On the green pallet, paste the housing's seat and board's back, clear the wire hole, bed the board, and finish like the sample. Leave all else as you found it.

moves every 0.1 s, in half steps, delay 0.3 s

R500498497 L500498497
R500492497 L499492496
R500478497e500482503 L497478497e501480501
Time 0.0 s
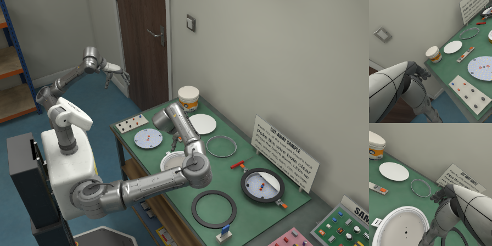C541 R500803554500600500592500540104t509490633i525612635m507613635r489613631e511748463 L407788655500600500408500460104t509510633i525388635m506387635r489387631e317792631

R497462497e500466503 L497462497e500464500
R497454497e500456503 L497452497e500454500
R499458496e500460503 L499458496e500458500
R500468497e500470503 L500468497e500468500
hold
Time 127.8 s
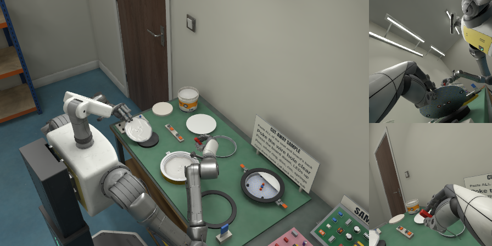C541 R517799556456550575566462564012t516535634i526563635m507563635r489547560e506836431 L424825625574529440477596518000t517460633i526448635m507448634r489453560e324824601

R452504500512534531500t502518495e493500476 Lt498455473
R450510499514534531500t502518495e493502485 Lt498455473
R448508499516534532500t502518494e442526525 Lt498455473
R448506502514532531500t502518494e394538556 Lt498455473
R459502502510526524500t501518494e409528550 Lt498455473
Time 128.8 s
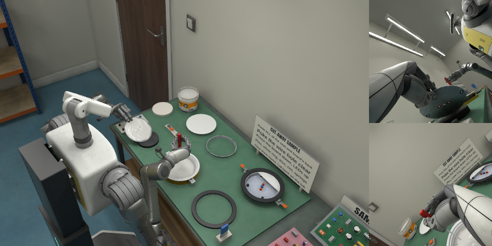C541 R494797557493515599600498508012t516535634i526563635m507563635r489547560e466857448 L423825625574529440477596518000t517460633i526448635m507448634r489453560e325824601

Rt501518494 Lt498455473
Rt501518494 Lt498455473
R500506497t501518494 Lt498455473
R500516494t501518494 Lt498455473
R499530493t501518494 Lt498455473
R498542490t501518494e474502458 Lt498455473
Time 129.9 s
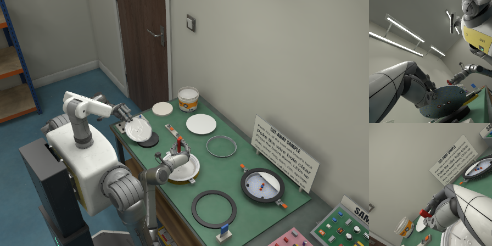C541 R494806556493514599600500507012t516535634i526563635m508563636r489547560e461857440 L424825625574529440477596518000t517460633i526448635m507448634r489453560e325824601

Rt502517494 Lt498455473
Rt502518494 Lt498455473
R501502496t502518494 Lt498455473
R504508493497502500500t502518494 Lt498455473
R504512493t502518494 Lt498455473
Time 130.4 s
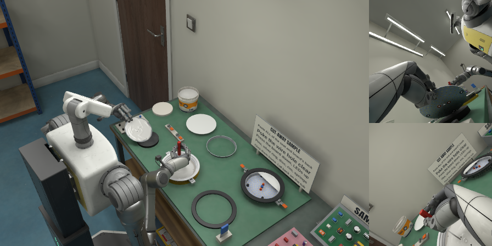C541 R494809556493514599600500507012t516535634i526563635m507563636r489547560e459857437 L424825625574529440477596518000t517460633i526448635m507448634r489453560e325824601

R501514493t502518494 Lt498455473
R500512494t502518494 Lt498455473
R500510497t502518494e503498491 Lt498455473
R500506497t502518494i499493498e507498496 Lt498455473
Rt502518494e504500499 Lt498455473
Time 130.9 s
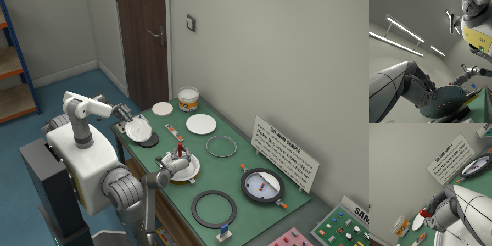C541 R495812555494516599600500506012t516535634i525563635m507563636r489547560e457857436 L424825625574529440477596518000t517460633i526448635m507448634r489453560e325824601

Rt502518494 Lt498455473
Rt502518494 Lt498455473
Rt502518494 Lt498455473
R500500497t502518494 Lt498455473
R500504497t502518494 Lt498455473
R499506496t502518494 Lt498455473
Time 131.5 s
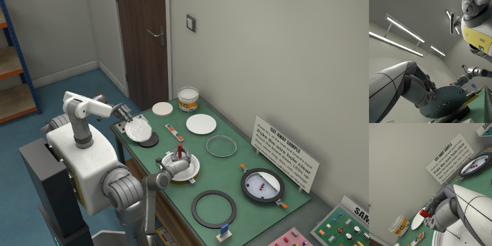C541 R495813555494516599600500506012t516535634i526563636m507563636r489547560e458857434 L424825625574529440477596518000t517460633i526448635m507448634r489453560e325824601

R500508494t502518494 Lt498455473
Rt502518494 Lt498455473
R500502497t502518494 Lt498455473
Rt502518494 Lt498455473
Rt502518494 Lt498455473
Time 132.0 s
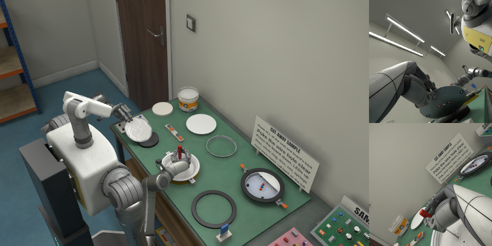C541 R495815554494516599600500506012t516535634i526563636m507563636r489547560e457857433 L424825625574529440477596518000t517460633i526448635m507448634r489453560e325824601

Rt502518494 Lt498455473
R500492497t502518494 Lt498455473
R500480500t502518494 Lt498455473
R500466503t502518494 Lt498455473
R499452504t502518494 Lt498455473
R499448504t502518494 Lt498455473
R500456503t502518494e534498539 Lt498455473
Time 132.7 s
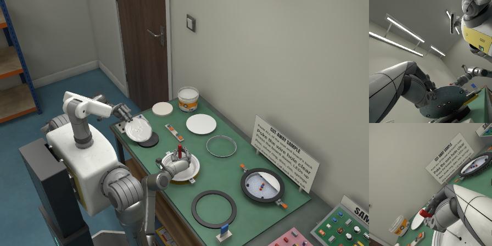C541 R495813555494516599600500506012t516535634i526563636m507563636r489547560e457857434 L424825625574529440477596518000t517460633i526448635m507448634r489453560e325824601

R500472500t502518494e527498527 Lt498455473
Rt502518494e513498513 Lt498455473
R500496497t502518494 Lt498455473
Rt502518494 Lt498455473
Rt502518494 Lt498455473
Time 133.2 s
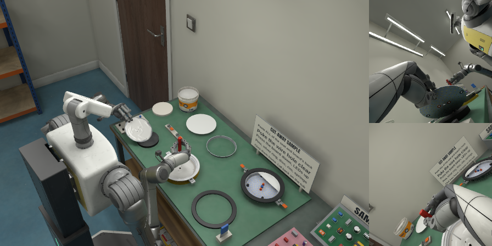C541 R495803556494516599600500506012t516535634i526563636m507563636r489547560e464857443 L424825625574529440477596518000t517460633i526448635m507448634r489453560e325824601

R504498499497496497500t502518494 Lt498455473
R513498498496492493500t502518494 Lt498455473
R528500500491484486500t502518494 Lt498455473
R544502501486474478500t502518494 Lt498455473
R552502501481468470500t502518494 Lt498455473
R555500501480466469500t502518494 Lt498455473
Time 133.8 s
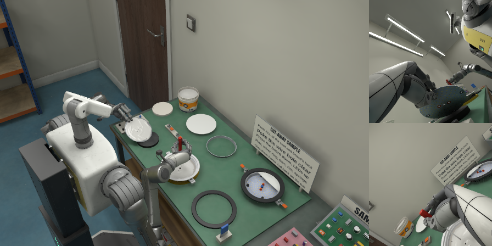C541 R496803556491518598600498509012t516535634i526563636m507563636r489547560e468856443 L424825625574529440477596518000t517460633i526448635m507448634r489453560e325824601

R557498502480466469500t502518494e644392439 Lt498455473
R557498502481466468500t502518494e634376444 Lt498455473
R557500502481466468500t502518494 Lt498455473
R555500504480466469500t502518494 Lt498455473
R554500502480466469500t502518494 Lt498455473
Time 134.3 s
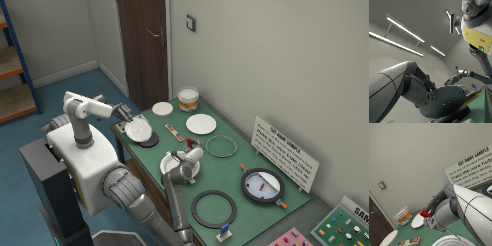C541 R508804557472537588590478538012t516535634i526563636m507563636r489547560e503837428 L424825625574529440477596518000t517460633i526448635m507448634r489453560e325824601

R554502502480466469500t502518494 Lt498455473
R554508505480466469500t502518494 Lt498455473
R554512505480466469500t502518494 Lt498455473
R552516504481466470500t502518494 Lt498455473
R548518502483470472500t502518494 Lt498455473
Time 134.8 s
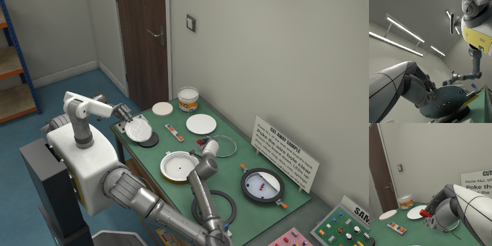C541 R522806558461561569565465568012t516535634i526563636m507563636r489547560e530801420 L424825625574529440477596518000t517460633i526448635m507448634r489453560e324824601

R542520502483472475500t502518494 Lt498455473
R537522502483474475500t502518494 Lt498455473
R538522504486476475500t502518494 Lt498455473
R538524504486476475500t502518494 Lt498455473
R544530504483472472500t502518494 Lt498455473
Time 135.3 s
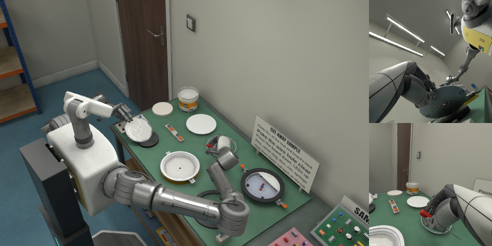C541 R535812559462580546532465588012t516535634i526563636m507563636r489547560e542761428 L424825624574529440477596518000t517460633i526448635m507448634r489453560e324824601

R550534504478468468500t502518494 Lt498455473
R551536502477466466500t502518494e486448615 Lt498455473
R548538502476466468500t502518494e490484596 Lt498455473
R547542501477468469500t502518494e494506584 Lt498455473
R544542504481468470500t502518494e495520574 Lt498455473
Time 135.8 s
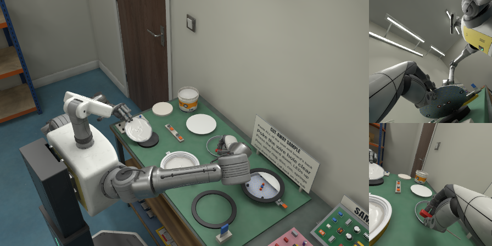C541 R547820560475593526501473596012t516535634i526563636m507563636r489547560e541730455 L424825625574529440477596518000t517460633i526448635m507448634r489453560e324824601

R538548504484472473500t502518494e501536557 Lt498455473
R528552503488480480500e506550540 Lt498455473
R513550498493490490500e510554518 Lt498455473
R503540497e510548504 Lt498455473
R500528497e508538500 Lt498455473
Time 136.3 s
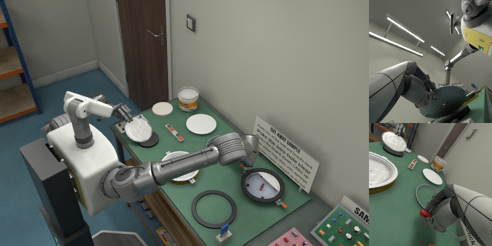C541 R560832561497600504468496595012t516535634i526563636m507563636r489547560e540731474 L424825625574529440477596518000t517460633i526448635m507448634r489453560e324824601

R500518497t501512497i499495499m499494498 Lt498455473
Rt500503500i500499500m500499500 Lt498455473
R499502496t500499500i500501500m500501500 Lt498455473
Lt498455473
Rt500500499m500501499 Lt498455473
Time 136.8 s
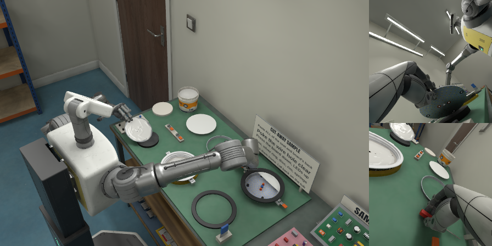C541 R562842561502600500464500593012t516535634i526563636m507563636r489547560e542741476 L424825625574529440477596518000t517460633i526448635m507448634r489453560e324824601

R499498499t500499500i500501500 Lt498455473
Rt499497500i500504500m500504500 Lt498455473
Rt499496500i500505500m500506500r500498504 Lt498455473
Rt500498500m500504500r500499506 Lt498455473i492522488
Rt500501500r500499506 Lt498455473
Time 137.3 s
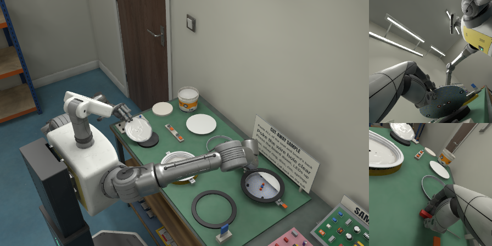C541 R562842561502600501464500593016t516533634i526565636m507565635r489547560e542741476 L424825625574529440477596518000t517460633i526448635m507448634r489453560e324824601

R500494497r500499506 Lt498455473
R500480497r500498505e501500496 Lt498455473i492522487
R500464497e501494487 Lt498455473
R500446497e500484483 Lt498455473
R500432497e500480480 Lt498455473i492522488
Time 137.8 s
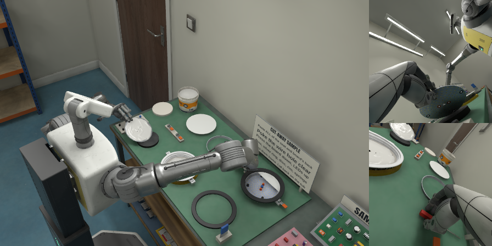C541 R562842561502600501464500593023t515531634i526570636m507570635r489545568e542741476 L424825625574529440477596518000t517460633i525448635m507448634r489453560e324824601

R499416499e498474476 Lt498455473
R500414497e498476476 Lt498455473
R500432497e497482483 Lt498455473
R500458497 Lt498455473
R500482497 Lt498455473
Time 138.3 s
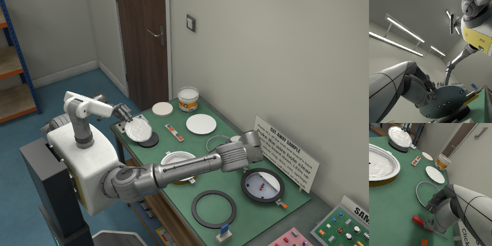C541 R562827561502600501464500593022t515531634i526570636m507570635r489543571e542735469 L424825625574529440477596518000t517460633i526448635m507448634r489453560e324824601

Lt498455473
Lt498455473
Lt498455473
Lt498455473
L503498500t498455473 B499500500
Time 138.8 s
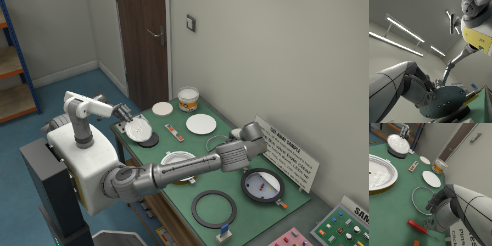C541 R562817561502600501464500593022t515531634i526570636m507570635r489543571e541732467 L424825625574529440477596518000t517460633i526448635m507448634r489453560e324824601

L507498501t498455473 B496501500
L510498504t498455473 B494501500
L511496506t498455473 B492501500
L517496508t498455473 B490501501
R500498497 L521498510t498455473 B488502501
L523498511t498455473 B487502500
L524498512t498455473 B486502500
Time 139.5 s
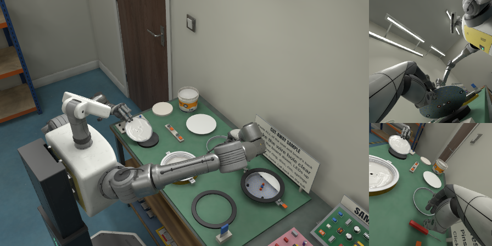C541 R560817560502600501464500593022t515531634i526570636m507570635r489543571e539731465 L424825625574529440477596518000t517460633i526448635m507448634r489453560e325825601

L528498514t498455473 B485502501
L528498514t498455473 B484502501
L527496515t498455473e533496521 B484502500
L527496515t498455473e533494521 B484502500
L528498514t498455473e534496519 B485502501
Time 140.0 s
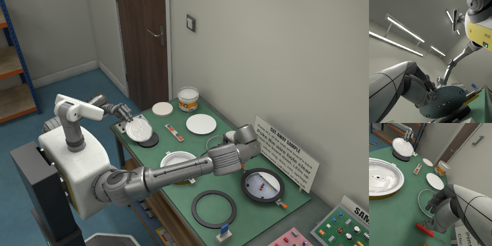C541 R554817557502600501463500593022t515531634i526570636m507570635r489543571e533731462 L424825625574529440477596518000t517460633i526448635m507448634r489453560e325826600

L527498512t498455473 B485502501
L524498512500500500500t498455473 B486502501
L521498510t498455473 B488502500
L518496510t498455473i492522487 B489502500
L517498508t498455473 B491501500
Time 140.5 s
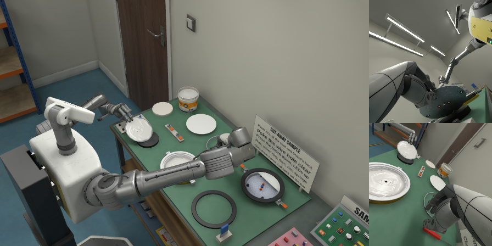C541 R547817552502600501463500593022t515531634i526570636m507570635r489543571e526731458 L424825625575529440477596518000t517460633i526448635m507448634r489453560e326825600

L511498506t498455473 B493501501
L509498503t498455473 B495500500
Lt498455473
L501496499t498455473
Lt498455473
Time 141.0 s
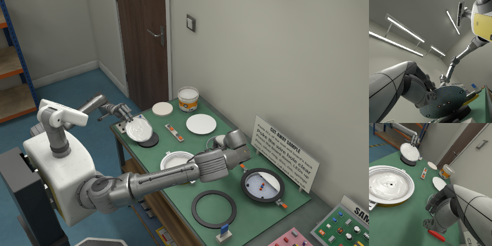C541 R542817550502600501463500593022t515531634i526570636m507570635r489543571e522731455 L424825625574529440477596518000t517460633i526448635m507448634r489453560e327825599

Lt498455473
Lt498455473
Lt498455473
Lt498455473
L500498497t498455473
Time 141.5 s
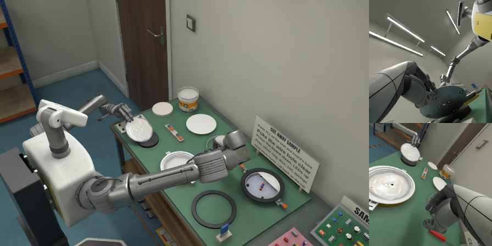C541 R542817549502600501463500593022t515531634i526570636m507570635r489543571e521731454 L425825625574529440477596518000t517460633i526448635m507448634r489453560e327825599

Lt498455473
Lt498455473
Lt498455473
R499498499t500499500 Lt498455473
R494496506507502501500t499496500i500504500m500504500 Lt498455473
R489494517514504503500t499493500i500508500m500508500 Lt498455473
R478488534527506507500t499491500i500509500m500509500 Lt498455473
R469482548540512511500 Lt498455473
R476470550547520512500 Lt498455473
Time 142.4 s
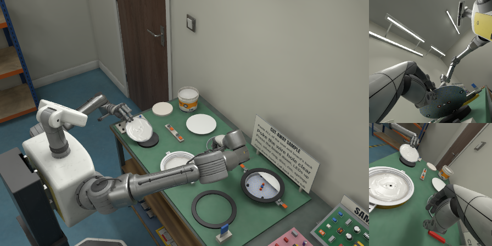C541 R541817551501600504464497593027t515529634i526572636m507572635r489543571e522732454 L425825625574529440477596518000t517460633i526448635m507448634r489453560e327825599

R488462541550530512500 Lt498455473
R503458514543540511500 Lt498455473
R515460481531548511500 Lt498455473
R515472439513548510500 Lt498455473
R505488401494542509500 Lt498455473
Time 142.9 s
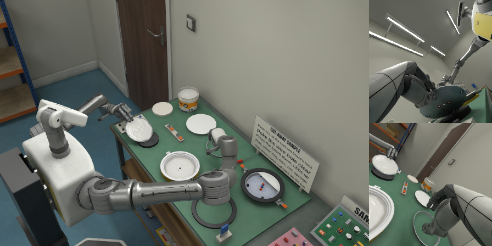C541 R536810564496592539483461590042t514521634i526580636m507580635r489543571e525746443 L425825625574529440477596518000t517460633i526448635m507448634r489453560e327825599

R482502381480526506500 Lt498455473
R462512379470510505500 Lt498455473
R451516387466498503500 Lt498455473
R450514400467490502500 Lt498455473
R460510427475490500500 Lt498455473
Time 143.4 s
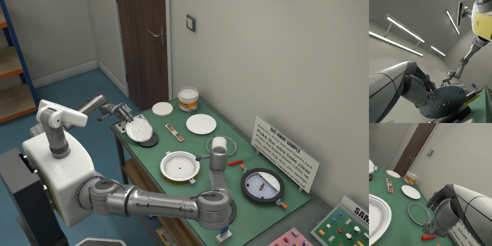C541 R536806543504592538516461591043t514521634i526580636m507580635r489543571e522745420 L425825625574529440477596518000t517460633i526448635m507448634r489453560e327825599

R473506454482494502500 Lt498455473
R487504476490496502500 Lt498455473
Lt498455473
Lt498455473
R499498499 Lt498455473
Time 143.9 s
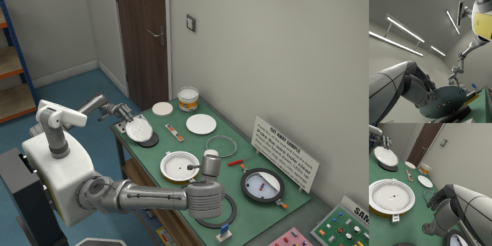C541 R526809523502598518511481598043t514521634i526580636m507580635r489543571e514722413 L425825625574529440477596518000t517460633i526448635m507448634r489453560e327825599

Lt498455473
Lt498455473
R499498499 Lt498455473
R497498500 Lt498455473
Lt498455473
Lt498455473
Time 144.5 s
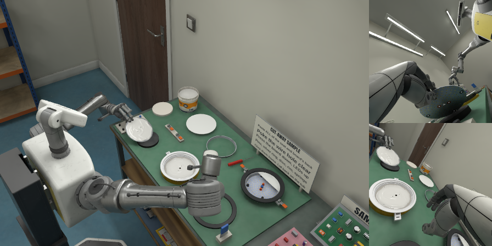C541 R526810522502598518511482598043t514521634i526580636m507580635r489543571e514721414 L425825625574529440477596518000t517460633i526448635m507448634r489453560e327825599

Lt498455473
Lt498455473i492522488
L500490497t498455473
L500474494t498455473e504508493
L501456493504502501500t498455473e508512491
L506442489511506506500t498455473e516502504
L510436487520516511500t498455473e520474528
